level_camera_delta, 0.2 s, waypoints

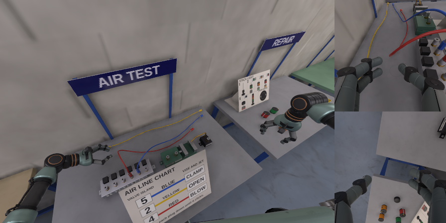R 545 538 338, 8 100 1, -67 5 74, 69, tips 0 -44 146, 12 42 147, -12 42 147. L -349 688 316, 67 56 48, 52 10 -85, 28, tips 0 23 146, 12 -22 147, -12 -22 147. Base. Camera 828, 0 72 69, 100 0 0

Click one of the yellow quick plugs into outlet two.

R500523500500500500501t500500500i500500500m500500500 L500523500500500500501t500500500i500500500m500500500 B500500500
